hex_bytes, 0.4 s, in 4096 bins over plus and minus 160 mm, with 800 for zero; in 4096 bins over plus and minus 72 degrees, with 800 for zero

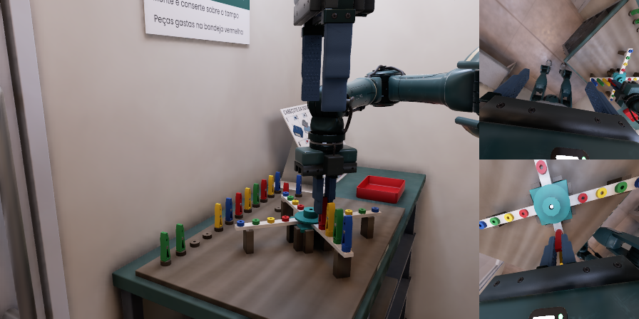R 166 268 716, 0 100 1, 98 0 22, 11. L 84 24 397, 0 100 0, 1 0 100, 110. Base. Camera 387, 0 23 97, 100 1 0

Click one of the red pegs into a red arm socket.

80D8018568048047FEFFD800800800800800800000800800800
